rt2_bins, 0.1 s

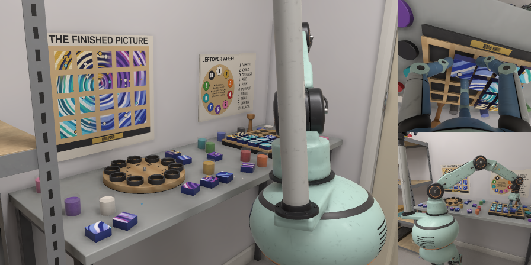R 176 -610 915, 0 2 -100, 49 87 1, 49, tips 0 -32 146, 28 16 146, -28 16 146. Base. Camera -272 890 1297, 50 -83 -25, -85 -52 2

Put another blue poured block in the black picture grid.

0 128 128 128 128 128 128 193 128 128 128 128 128 128 128 128 128 128 128 128
